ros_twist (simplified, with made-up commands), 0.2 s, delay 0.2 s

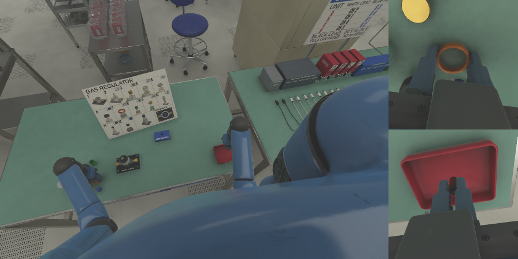R 342 -329 71, 0 0 -100, -17 -99 0, 11. L 463 364 16, 0 0 -100, -17 -98 0, 43. Base. Camera 91 -25 882, 45 -19 -87, -39 -92 0

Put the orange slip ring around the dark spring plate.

right_twist: {linear: {x: 0.000, y: 0.000, z: 0.000}, angular: {x: 0.00, y: 0.00, z: 0.00}}
right_gripper: {position: 0.000}
left_twist: {linear: {x: 0.018, y: -0.138, z: 0.125}, angular: {x: 0.00, y: 0.00, z: 0.00}}
left_gripper: {position: 0.033}
cmd_vel: {linear: {x: 0.000, y: 0.000}, angular: {z: 0.00}}
